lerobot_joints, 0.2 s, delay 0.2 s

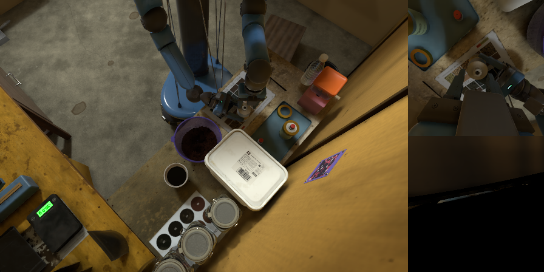R joints -24 7 54 103 -38 62, 490 116 35, 44 86 -26, -89 46 0, 54. L joints -13 11 95 0 -106 1, 492 122 115, 0 0 -100, -21 -98 0, 50. Torso joints 710. Base. Camera 882 -124 952, -33 6 -94, 18 98 0
{"right_j1.pos": -24.2, "right_j2.pos": 7.2, "right_j3.pos": 53.8, "right_j4.pos": 103.2, "right_j5.pos": -38.4, "right_j6.pos": 61.7, "right_grip.pos": 58, "left_j1.pos": -12.8, "left_j2.pos": 11.3, "left_j3.pos": 95.0, "left_j4.pos": -0.2, "left_j5.pos": -106.1, "left_j6.pos": 0.7, "left_grip.pos": 53, "t1.pos": 709.6, "forward.pos": 0.0, "left.pos": 0.0, "turn_left.pos": 0.0}

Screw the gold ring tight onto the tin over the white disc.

{"right_j1.pos": -24.1, "right_j2.pos": 7.2, "right_j3.pos": 53.5, "right_j4.pos": 103.2, "right_j5.pos": -38.4, "right_j6.pos": 61.6, "right_grip.pos": 48, "left_j1.pos": -4.2, "left_j2.pos": 11.1, "left_j3.pos": 99.6, "left_j4.pos": -0.3, "left_j5.pos": -108.1, "left_j6.pos": 9.3, "left_grip.pos": 78, "t1.pos": 709.3, "forward.pos": -0.1, "left.pos": 0.1, "turn_left.pos": 0.0}
